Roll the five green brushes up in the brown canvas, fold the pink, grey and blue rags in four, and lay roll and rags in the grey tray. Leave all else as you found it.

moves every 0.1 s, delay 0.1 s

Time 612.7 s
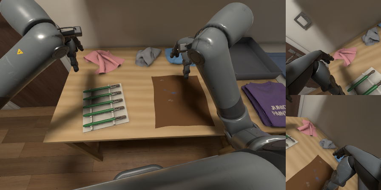C555 R538586343500600500480500598096t517487622i529606624m506607625r482607621e585608283 L438585351499600500520500402096t517513622i529394623m506393625r482393621e389576266 E488555

hold
E490497
E465491
E432482
E404474
E389470
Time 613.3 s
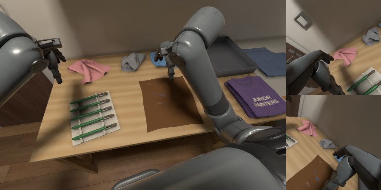C552 R511587348500600499457500590096t517487622i529606624m506607625r482607621e571610300 L412587332499600499543500410096t517513622i529394623m506393625r482393621e385577237 E475552

E392471
E414477
E447486
hold
hold
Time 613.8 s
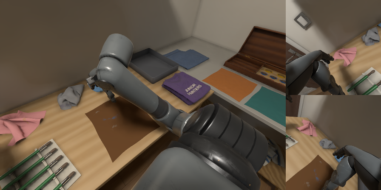C545 R462590339500600499424500565096t517487622i529606624m506607625r482607621e536612321 L378589285500600499576500435096t517513622i529394623m506393625r482393621e392580187 E451545

hold
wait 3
E502500
E513499
E532497
E558495
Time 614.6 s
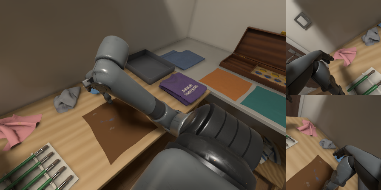C545 R464590340500600499425500566096t517487622i529606624m506607625r482607621e538612320 L379589287500600499575500434096t517513622i529394623m506393625r482393621e392580189 E452545

E584493
E609492
E630490
E648489
E662488
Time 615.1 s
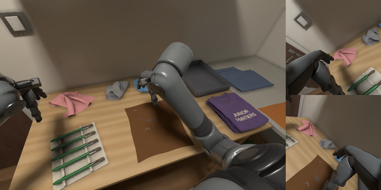C543 R525591344500600499469500595096t517487622i529606624m506607625r482607621e579613289 L426590341499600500531500405096t517513622i529394623m506393625r482393621e386581250 E482543

E671487
E675486
E673486
E666487
E653488
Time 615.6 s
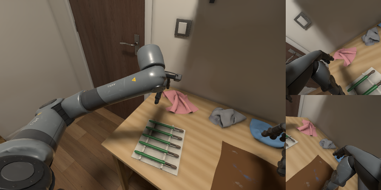C538 R609592278499600500558500581096t517487622i529606624m506607625r482607621e596614202 L547591357499600500442500419096t517513622i529394623m506393625r482393621e451582334 E536538

E637490
E616491
E592493
E565495
E538497
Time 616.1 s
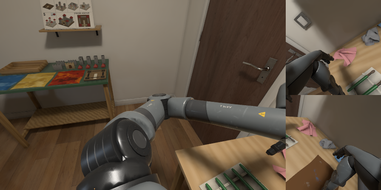C535 R616593200499600500596500527096t517487622i529606624m506607625r482607621e559616149 L618593300500600501404500473096t517513622i529394623m506393625r482393621e529583343 E575535

hold
hold
hold
hold
hold
hold
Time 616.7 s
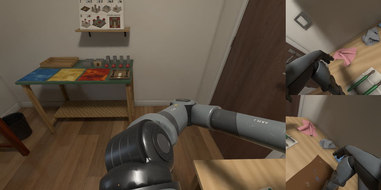C535 R613593190500600500598500518096t517487622i529606624m506607625r482607621e552616144 L624593289500600501402500482096t517513622i529394623m506393625r482393621e539583340 E580535

hold
B500500504
B500500512
B500500521
B500500530
R500500502 L499500502 B500500537
B500500544
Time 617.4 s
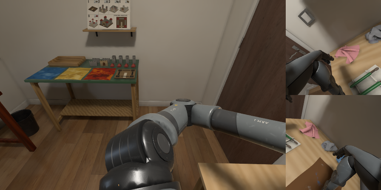C535 R613594190500600500598500518096t517487622i529606624m506607625r482607621e553616145 L624593289500600501402500482096t517513622i529394623m506393625r482393621e537583341 E580535

B500500551
B500500557
B500500563
R500499501 B500500567
L499500501 B500500572
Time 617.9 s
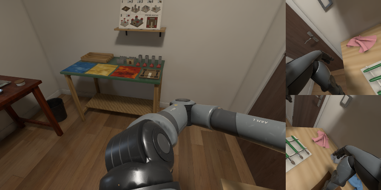C535 R613594190499600500598500518096t517487622i529606624m506607625r482607621e554616146 L624593289500600501402500482096t517513622i529394623m506393625r482393621e536584341 E580535

B500500576
B500500579
B500500581
B500500582
B500500583
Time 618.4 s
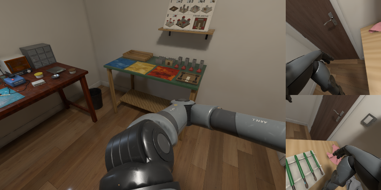C535 R613593190499600500598501518096t517487622i529606624m506607625r482607621e554616146 L623593289500600501402500482096t517513622i529394623m506393625r482393621e535584342 E580535

B500500582
B500500581
B500500578
B500500574
B500500570
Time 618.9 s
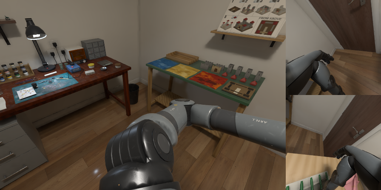C535 R613593190499600500598501518096t517487622i529606624m506607625r482607621e554616146 L624593289500600501402500482096t517513622i529394623m506393625r482393621e536584341 E580535

B500500566
B500500560
B500500553
B500500547
B500500541
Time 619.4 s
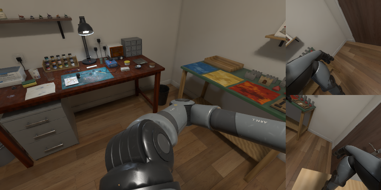C535 R613593190499600500598501518096t517487622i529606624m506607625r482607621e553616145 L624593289500600501402500482096t517513622i529394623m506393625r482393621e537584341 E580535

R499500499 L501500499 B500500533
B500500525
R500500499 B500500517
R500500498 L500499498 B500500509
B496500502
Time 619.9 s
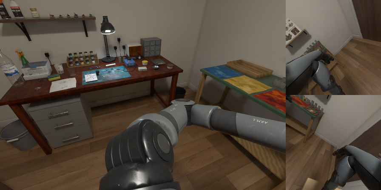C535 R613593190499600500598500518096t517487622i529606623m506607625r482607621e552616144 L624593289500600501402500482096t517513622i529394623m506393625r482393621e539584340 E580535

B486500499
B472500499
B459500500
B448500501
B443500501
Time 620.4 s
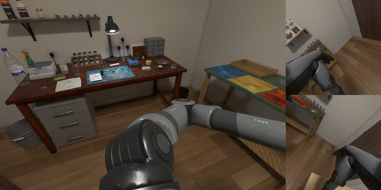C535 R613594190499600500598501518096t517487622i529606623m506607625r482607621e548616143 L624593289499600501402499482096t517513622i529394623m506393625r482393621e536583339 E580535

B443500501
B447500501
B454500501
B465500500
B478500500
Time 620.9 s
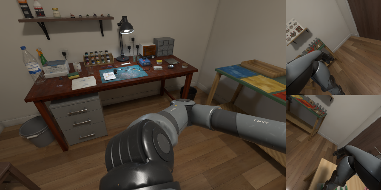C535 R613593190500600500598500518096t517487622i529606623m506607625r482607621e551616144 L624592289500600501402500482096t517513622i529394623m506393625r482393621e539584340 E580535

hold
B500500495
B502500488
B501500479
L498498498 B500500472
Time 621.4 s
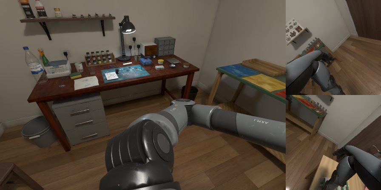C535 R613594189499600500598501518096t517487622i529606623m506607625r482607621e550616143 L624593289499600501402500482096t517513622i529394623m506393625r482393621e540583339 E580535

L499499498 B499500465
R500500499 B499500459
R501501499 B500500453
L500500499 B501500448
B500500442
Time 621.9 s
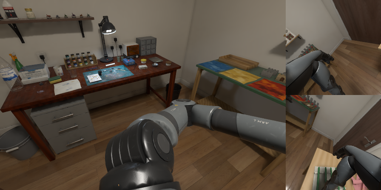C535 R613594189500600500598500518096t517487622i529606623m506607625r482607621e550616142 L624593289500600501402500482096t517513622i529394623m506393625r482393621e542584339 E580535

B500500437
L500499499 B500500432
B500500428
R500500499 B500500424
B500500422
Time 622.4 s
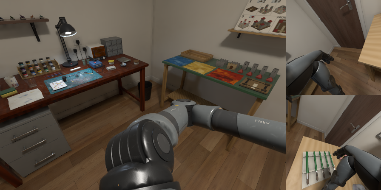C535 R613594189499600500598500518096t517487622i529606623m506607625r482607621e549616142 L624593288500600501402500482096t517513622i529394623m506393625r482393621e543584338 E580535

B500500420
B500500417
B500500416
B500500416
B500500417
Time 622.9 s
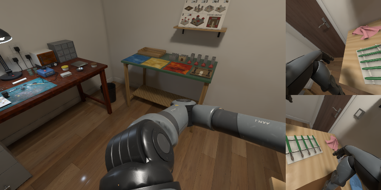C535 R613594189499600500598500518096t517487622i529606623m506607625r482607621e549616142 L624593288500600501402500482096t517513622i529394623m506393625r482393621e543584338 E580535

B500500418
B500500420
B500500422
B500500425
B500500429
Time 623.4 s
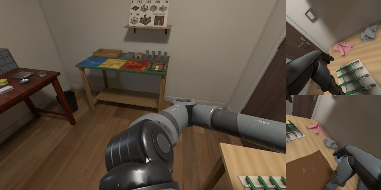C535 R613594189499600500598500518096t517487622i529606623m506607625r482607621e549616142 L624593288500600501402500482096t517513622i529394623m506393625r482393621e543584338 E580535

B500500433
B500500438
B500500444
B500500449
R500500501 B500500455
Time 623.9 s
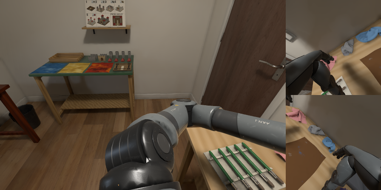C535 R613594189499600500598500518096t517487622i529606623m506607625r482607621e550616143 L624593288500600501402500482096t517513622i529394623m506393625r482393621e542583339 E580535

L499500501 B500500462
R499499501 B500500469
R499499501 B500500476
B500500483
R500500501 L500500501 B500500490
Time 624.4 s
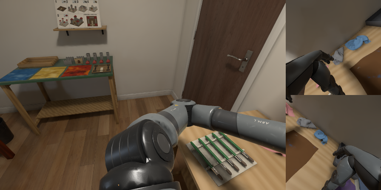C535 R613593189500600500598500518096t517487622i529606623m506607625r482607621e551616144 L624593289500600501402500482096t517513622i529394623m506393625r482393621e540584340 E580535

hold
hold
hold
hold
R500500500
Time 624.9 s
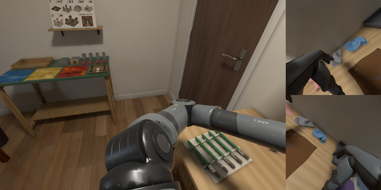C535 R613593190500600500598500518096t517487622i529606623m506607625r482607621e552616144 L624593289500600501402500482096t517513622i529394623m506393625r482393621e539584340 E580535

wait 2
E497501
E481506
E453513
E420522
E390530
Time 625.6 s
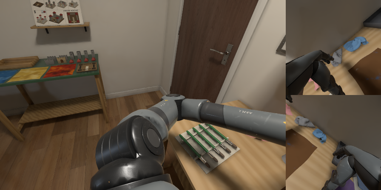C538 R618592209499600500594500534096t517487622i529606623m506607625r482607621e565615154 L612592308500600501406500466096t517513622i529394623m506393625r482393621e520583345 E570538

E368537
E354541
E352541
E361539
E380533
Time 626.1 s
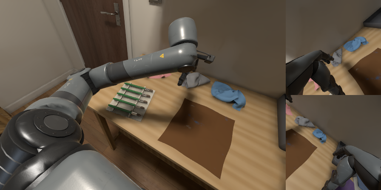C550 R600588295499600500545500589096t517487622i529606623m506607625r482607621e599610219 L527587364499600500455500411096t517513622i529394623m506393625r482393621e436578327 E527550

E408525
E443516
hold
hold
hold
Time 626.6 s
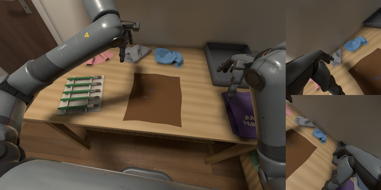C555 R574586325500600500514500599096t517487622i529606623m506607625r482607621e598609252 L483586366499600500486500401096t517513622i529394623m506393625r482393621e408576302 E508555

hold
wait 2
L485507501500498500500t500499500i500501500m500502500r500502500
L469515502500496500500t500493502i499507501m500507500r501507500
L462518502500496500500t500489502i499511501m500512500r501512500
L463517502500496500500t500486501i499514501m500512500r501512500
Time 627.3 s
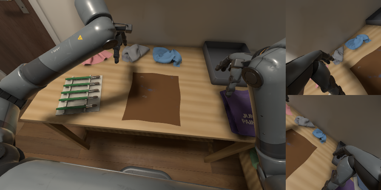C555 R573586325499600500514500599096t517487622i529606623m506607625r482607621e597609252 L474590366499600500490500401094t517509623i529399624m506398625r482398621e401578294 E508555

L464518502500496500500t500487500i499512500m500512500r501512500
L465518503500496500500t500490500i499512500m500512500r501512500
L465517503500495500500t500489500i499511500m500512500r501512500
L464517502500495500500t500487500i499512500m500512500r501512500
L463518502500496500500t500489500i499512500m500512500r501512500
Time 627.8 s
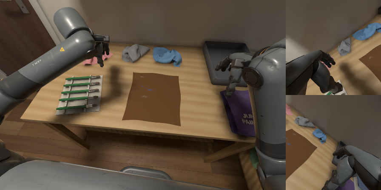C555 R573586325499600500514500599096t517487622i529606623m506607625r482607621e597609252 L454599368500600500498500400056t517490624i527419625m506417625r484417621e391579281 E508555

L464518502500496500500t500491500i500505500m500511500r501510500e486496477
L465517502500495500500t500493500i499505500m500505500r500505500
L464517502500495500500t500498500i500503500m500504500r500503500
L464518503501496500500t500497500
L466518502501496500500t500496499i500503499m500503499
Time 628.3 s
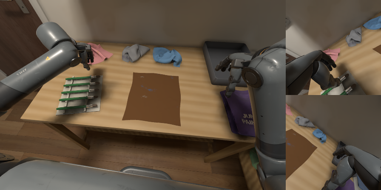C555 R573586325499600500514500599096t517487622i529606623m506607625r482607621e597609252 L434609369500600500506500400033t517479624i526429625m506429625r485429621e385578269 E508555

L474519501500497500500t500498500i500501500m500501500
L482521502
L486521502500499500500m500499500
L488520501
L492512500500499501500
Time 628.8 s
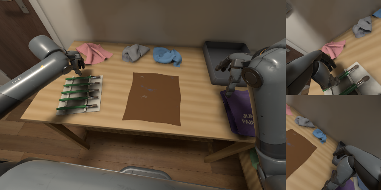C555 R573586325499600500514500599096t517487622i529606623m506607625r482607621e597609252 L422620370501600500509500400030t517477624i526430625m506430624r485429621e384580264 E508555

hold
hold
hold
hold
hold
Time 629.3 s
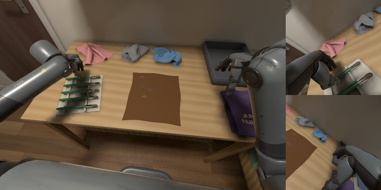C555 R573586325500600500514500599096t517487622i529606623m506607625r482607621e597609252 L421622370500600500510500401030t517477624i526430625m506430624r485429621e384580264 E508555

hold
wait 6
L500506501
L500513501
L500515500
L500514499
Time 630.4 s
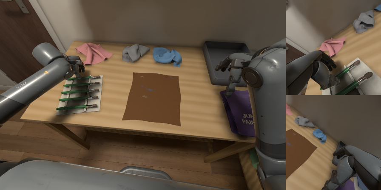C555 R573586325500600500514500599096t517487622i529606623m506607625r482607621e598609252 L421627370500600500510500401030t517477624i526430625m506430624r485429621e385582264 E508555

L500514500
L501514500
L500508500
hold
hold
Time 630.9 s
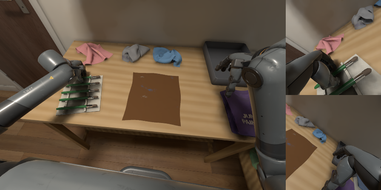C555 R573586325500600500514500599096t517487622i529606623m506607625r482607621e598609252 L421632370500600500510500401030t517477624i526430625m506430624r485429621e386585263 E508555

hold
Lt500494500i499505500m500504501r500505500
hold
Lt500494500i499506500m500505500r500505500
Lt500495500i499506500m500506500r500505500
Lt500495500i499506500m500506500r500505500
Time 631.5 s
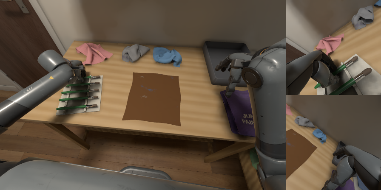C555 R573586325500600500514500599096t517487622i529606623m506607625r482607621e598609252 L421632370500600500510500401017t517470624i525437625m506435625r486435621e386585263 E508555

Lt500495500i499506500m500506500r500505500
Lt500495500i499506500m500506500r500505500
Lt500499500i500502500m500506500r500505500
Lt500497499i500503499m500501499r501508500
Lt500492497i500505498m500501498
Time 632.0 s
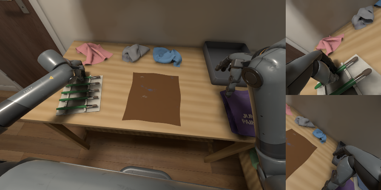C555 R573586325500600500514500599096t517487622i529606623m506607625r482607621e597609252 L421632370500600500510500401009t517468624i524442625m506442626r487443622e386585263 E508555

Lt501489496i500506498m500501498r500502499
Lt501489497i500505498r500503499
Lt501490497
Lr500503499
hold
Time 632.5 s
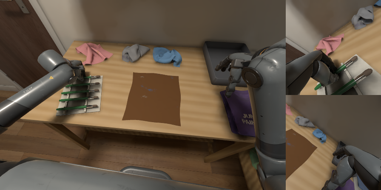C555 R573586325500600500514500599096t517487622i529606623m506607625r482607621e598609252 L421632370500600500510500400008t517466624i524442625m506442624r487444622e386584263 E508555

hold
hold
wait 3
L500496500
L500492500
L500490500
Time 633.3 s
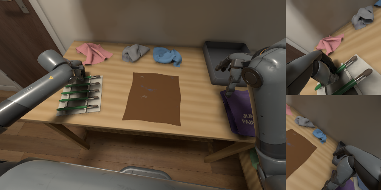C555 R573586325500600500514500599096t517487622i529606623m506607625r482607621e598609252 L421631370500600500510500400008t517466624i524442625m506442624r487444622e386584263 E508555

L501490500
L505489498
L509488495500501500500e497494500
L511487494e496493500
L513488494500501500500
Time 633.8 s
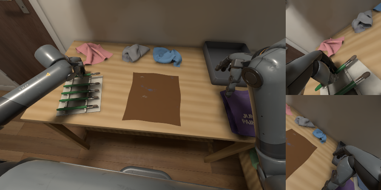C555 R573586325500600500514500599096t517487622i529606623m506607625r482607621e598609252 L424625369500600500509500400008t517466624i524442625m506442624r487444622e384581264 E508555

L522493491500502500500
L533498487500503500500
L539501485
L539501485500502499500
L540501485500503499500
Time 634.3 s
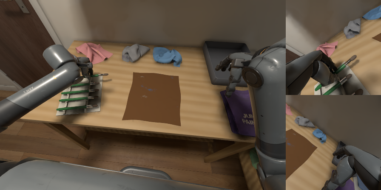C555 R573586325500600500514500599096t517487622i529606623m506607625r482607621e597608252 L439622362500600500506500400008t517466624i524442625m506442624r487444622e387585266 E508555

L539501484500503500500
L539501485499503500500
L539501485499503500500
L539501485500503500500
L539501485500503500500
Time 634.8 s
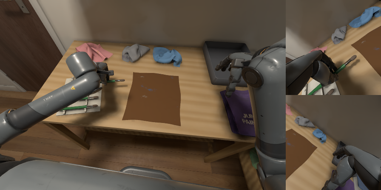C555 R573586325500600500514500599096t517487622i529606623m506607625r482607621e598608252 L461623354500600500500500400008t517466624i524442625m506442624r487444622e394592272 E508555

L539501485t501491498m500500501r500503498
L539501484500502499500e518510515
L539501484500503499500
L539501485500503500500m500501499r500501500
L539501485500503500500
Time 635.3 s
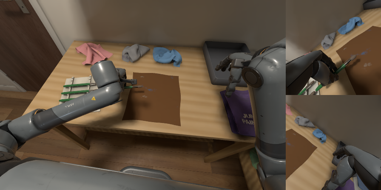C555 R573586325500600500514500599096t517487622i529606623m506607625r482607621e598608252 L482624345500600500496500400008t517466624i525442625m506441625r487445620e405599280 E508555

L539501485500503500500
L539501484500503500500
L538501485
L529504489499502500500
L521506493
